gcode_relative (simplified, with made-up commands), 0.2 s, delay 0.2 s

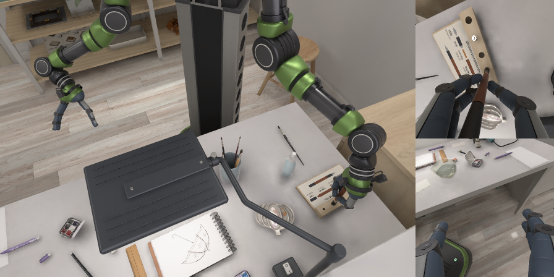R 380 -369 94, 66 35 -67, 45 -89 -3, 126, tips 0 -75 146, 12 74 147, -12 74 147. L 319 591 100, -11 -7 -99, 91 40 -13, 3, tips 0 12 144, 12 -12 146, -12 -4 144. Base. Camera 829 384 922, -55 -25 -80, -38 93 -3

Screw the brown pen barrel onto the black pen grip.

T2 G91 G1 X-0.2 Y-0.1 Z-3.4 A0.0 B0.0 C0.0 S0.0
